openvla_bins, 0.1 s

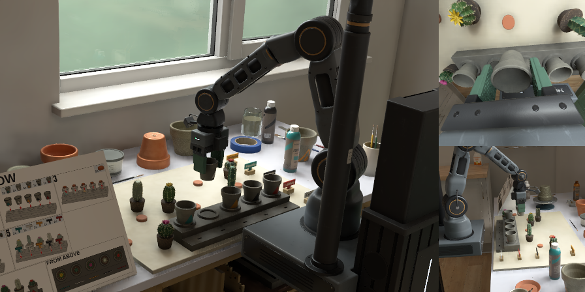R -30 52 1809, -6 93 35, 67 -22 70, 55. Base. Camera 846, 7 -93 -35

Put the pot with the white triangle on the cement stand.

129 136 117 127 149 136 122 128 128 128
